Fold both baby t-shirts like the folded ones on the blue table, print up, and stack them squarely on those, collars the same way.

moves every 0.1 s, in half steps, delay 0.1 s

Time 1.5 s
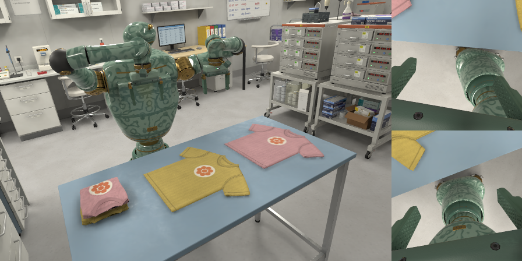C525 R442584510500600500408500460110e372532493 L518590553500600499409500460110e552547617

hold
R491500493
R480502483500498500500
R468502470 L498498501
R460504463500496500500
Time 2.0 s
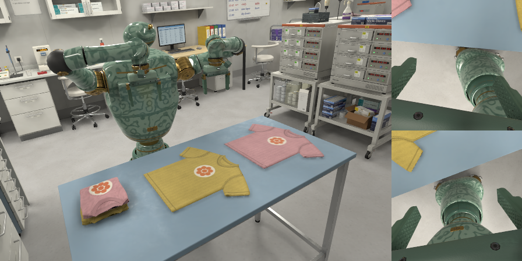C525 R440584507500600500409500459110e370533493 L519590553500600499409500460110e552547617

R452504455500496500500
R446506451500496500500
R442504446500496500500
R439506444498494501500
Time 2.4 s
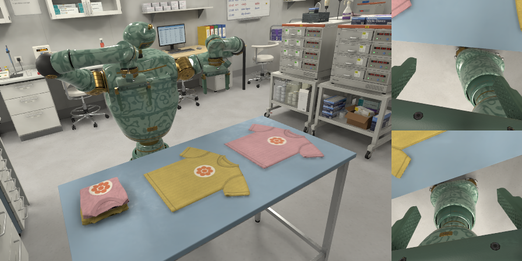C525 R430585497500600501410501457110e359535492 L518589553500600499409500460110e552547617

R438506442498494501500
R438506442
R438506442500496500500
R435506441500494500500
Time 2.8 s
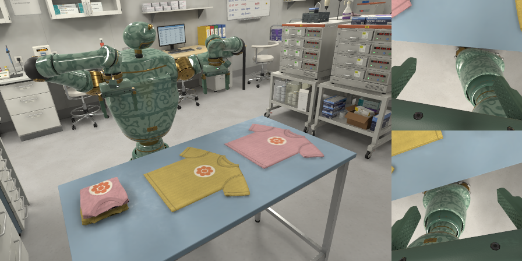C525 R417587485500600500411501454110e346537493 L518589553500600499409500460110e552547617

R439506444498494501500
R442506446498496501500
R448506450498496501500e473482523
R457502460497500499500e478462531
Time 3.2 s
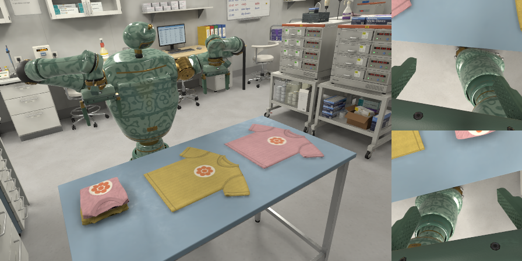C525 R404589473501600500413501450110e336540496 L518589553500600499409500460110e552547617

R473498479497504499500e488470523
hold
hold
hold
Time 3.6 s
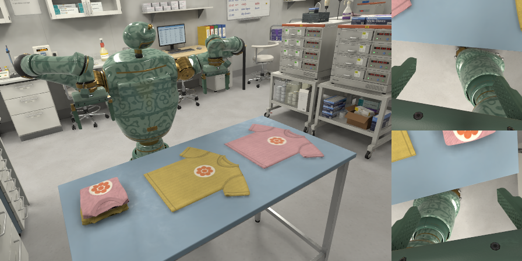C525 R400589469501600499413501451110e333535500 L518589553500600499409500460110e552547617

R500498500
hold
B501504501
B502512502
B504522504
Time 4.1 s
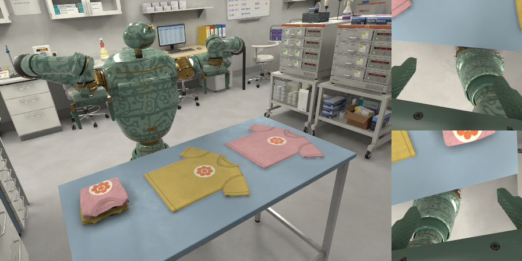C525 R400589469501600499413501451110e334535500 L519589553500600499409500460110e553547617

B505532506
B507541508
B508549509
B510555510
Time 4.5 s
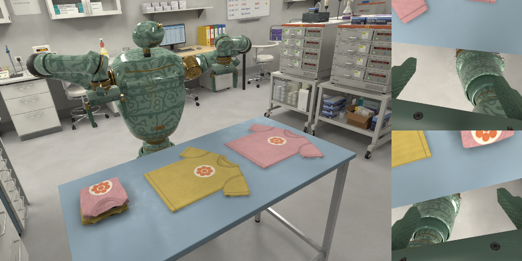C525 R414589472501600499414501450110e348535502 L531589558500600500409500458110e564547622

B510561511
B511566512
B511569513
B512570513
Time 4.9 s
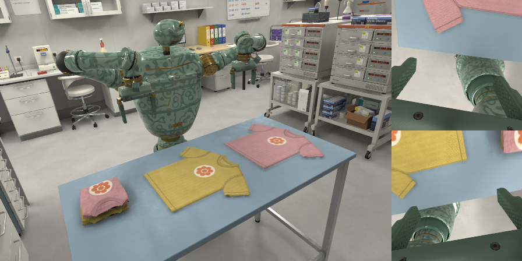C525 R439589477501600499415501447110e375535506 L554589566500600500410500456110e588547633

B512570513
B512569513
B511566512
B510561511
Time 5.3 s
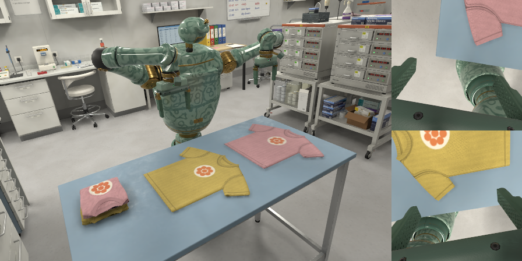C525 R477589487501600499417500444110e408535512 L588590581500600500412500452110e616547647

B509556510
B508549509
B507542508
B506533507
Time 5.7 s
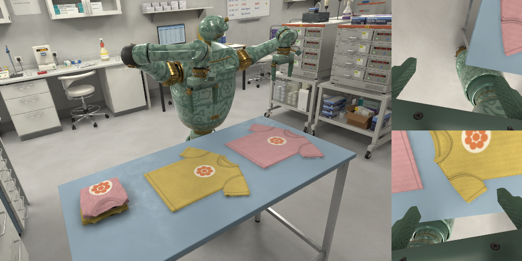C525 R504589495501600499419500441110e434535518 L612590592500600499414500449110e638547659

B504524505
B502513502
hold
hold
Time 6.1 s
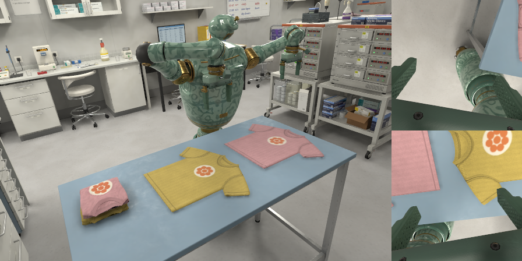C525 R516589499501600499420500440110e446535521 L623590598500600499415500448110e648547665

hold
hold
hold
hold
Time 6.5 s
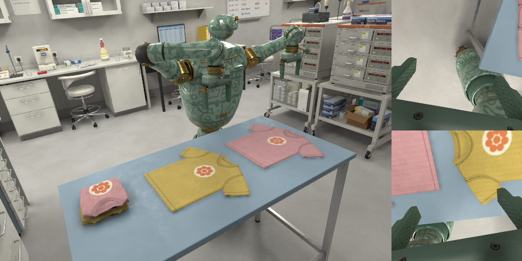C525 R516589499501600499420500440110e446535521 L622590598500600500415500448110e648547665

hold
R504504498500516500500 L499504492500506500500
R509508496500532500495 L499510483500510500495
R512514493500544500500 L498514475500514500500
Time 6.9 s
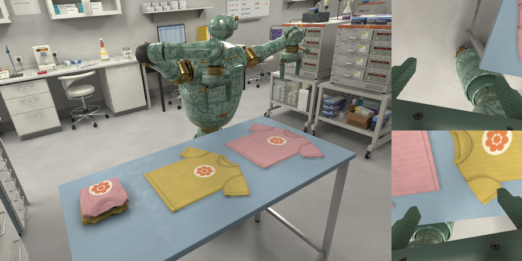C525 R516589499501600499418500443110e446535520 L622590597500600499414500449110e648547664

R512516493502550499497 L498514470500516500493
R515516494502556499500 L497514468500518500500
R515518494500560500496 L497516468500520500496
R518520490500566500500 L498520464498522501500
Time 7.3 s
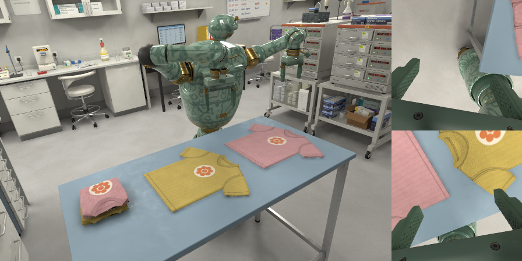C525 R519592497501600500403501475102e449537519 L622593591500600500409500459101e648546658

R517520488499570498496 L498522460498522501496
R519522489499574498500 L497522458500524500500
R519524489502576499495 L497522458500524500496
R521524489502580499500 L496522456498526501500
